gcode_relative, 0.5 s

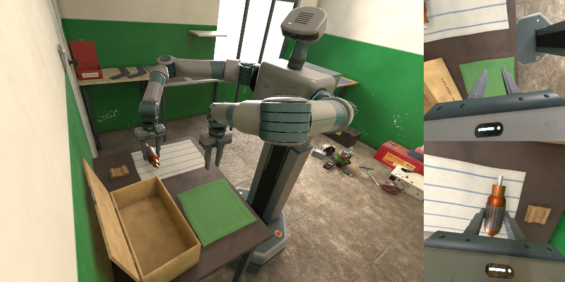R 607 -260 53, 3 0 -100, 100 -6 3, 53. L 425 2 133, 0 0 -100, -100 7 0, 40. Base. Camera 850 526 739, -50 -64 -58, -83 55 10

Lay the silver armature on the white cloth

T1 G91 G1 X-83.2 Y4.9 Z-14.9 A0.0 B0.9 C-0.5 S42.4
